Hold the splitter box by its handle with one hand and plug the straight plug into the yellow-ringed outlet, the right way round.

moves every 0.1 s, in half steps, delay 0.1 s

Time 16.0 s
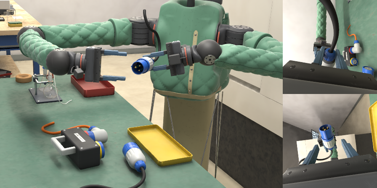C518 R488585585600505499495599489070e383587703 L503586599404526508524596483032e679591617

R465524475489496534500 L493530490477510472500
R463524475489496534500 L494532489476510471500e464472483
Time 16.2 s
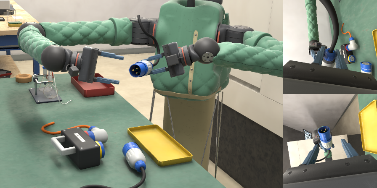C518 R484588582598517500483597485070e384583702 L502590598407536509533591474032e676588615

R463526475489498534500e523464469 L494530489475510473500e464466483
R463524475489498534500 L496528489477510472500e459474484
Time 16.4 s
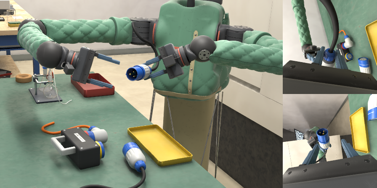C518 R480591579596530500471594480070e386579700 L501594597412546509541584465032e673585614

R463520475489496534500 L496528489477510472500e459476484
R463524475489496534500 L497530488477508472500
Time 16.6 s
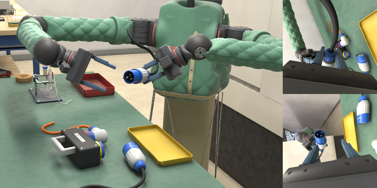C518 R475594576591541499460588476070e387574698 L501597595417556508548577457032e670581612

R461524474489498534500 L497530488477508472500
R461524474489498534500 L497528488477510474500
